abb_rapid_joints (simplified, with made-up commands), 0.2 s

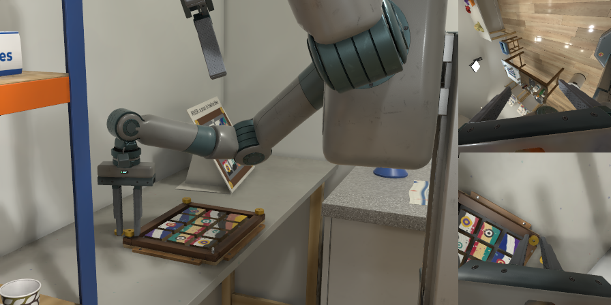R joints 43 23 -47 93 46 -106 123, 609 -165 44, 1 0 -100, 97 23 1, 31. L joints 157 16 -134 132 150 -99 75, 273 261 519, -41 65 -64, -1 -70 -71, 128. Torso joints 877. Base. Camera 35 999 539, 26 -94 -23, -96 -27 1
T_ROB_R: MoveAbsJ [42.8,23.4,-47.4,93.0,46.3,-105.9,123.2], v10, fine, tool0;
T_ROB_R: g_MoveTo 31.1;
T_ROB_L: MoveAbsJ [156.9,16.3,-134.4,132.1,150.2,-98.6,75.4], v10, fine, tool0;
T_ROB_L: g_MoveTo 128.0;
Set_torso [876.7];
Set_base [0.0,0.0,0.0];

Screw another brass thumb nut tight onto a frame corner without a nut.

T_ROB_R: MoveAbsJ [47.9,27.3,-56.6,93.4,53.3,-100.3,90.7], v200, fine, tool0;
T_ROB_R: g_MoveTo 38.2;
T_ROB_L: MoveAbsJ [157.0,16.3,-134.4,132.2,150.3,-98.6,75.4], v10, fine, tool0;
